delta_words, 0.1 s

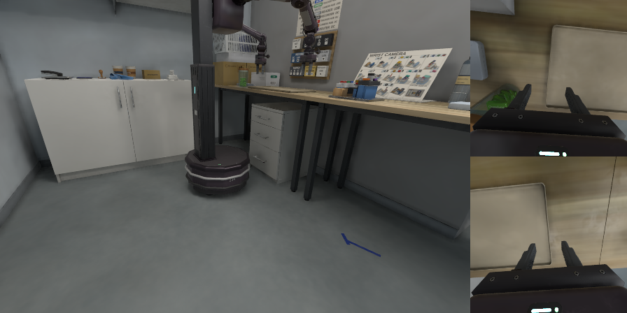R 509 -14 1612, 1 100 0, 50 0 -87, 51. L 232 -14 2094, 0 100 -1, 50 0 -87, 69. Base. Camera 868, 1 37 93, 100 -2 0

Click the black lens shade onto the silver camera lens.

R left 12 up 41 near 7 tipaway 0 open 18 L left 11 up 41 near 6 tipaway 0 open 3 B500500500
